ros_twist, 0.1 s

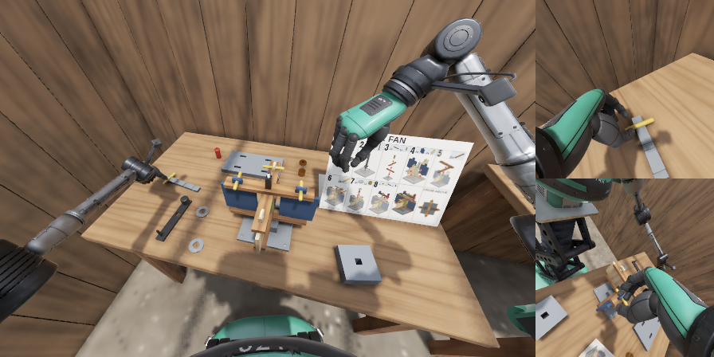R 399 -199 335, 0 0 -100, -23 97 0, 11, tips 15 34 124, 24 60 125, 7 60 125, -10 40 66, -21 39 60. L 668 409 50, 39 -19 -90, -44 -90 0, 13, tips 15 -27 125, 16 -66 126, 6 -43 74, -10 -41 66, -21 -39 60. Base. Head -3 41. Camera 123 -5 591, 68 -4 -73, -6 -100 1

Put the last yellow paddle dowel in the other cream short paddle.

right_twist: {linear: {x: 0.000, y: 0.000, z: 0.000}, angular: {x: 0.00, y: 0.00, z: 0.00}}
right_gripper: {position: 0.011}
right_thumb: {thumb_x: 0.000, thumb_y: 0.000, thumb_z: 0.000}
right_index: {index_x: 0.000, index_y: 0.000, index_z: 0.000}
right_middle: {middle_x: 0.000, middle_y: 0.000, middle_z: 0.000}
right_ring: {ring_x: 0.000, ring_y: 0.000, ring_z: 0.000}
right_little: {little_x: 0.000, little_y: 0.000, little_z: 0.000}
left_twist: {linear: {x: 0.008, y: 0.001, z: -0.084}, angular: {x: 0.00, y: 0.00, z: 0.00}}
left_gripper: {position: 0.013}
left_thumb: {thumb_x: 0.000, thumb_y: 0.000, thumb_z: 0.000}
left_index: {index_x: 0.000, index_y: 0.000, index_z: 0.000}
left_middle: {middle_x: 0.000, middle_y: 0.000, middle_z: 0.000}
left_ring: {ring_x: 0.000, ring_y: 0.000, ring_z: 0.000}
left_little: {little_x: 0.000, little_y: 0.000, little_z: 0.000}
cmd_vel: {linear: {x: 0.000, y: 0.000}, angular: {z: 0.00}}
head: {pan: 0.00, tilt: 0.00}
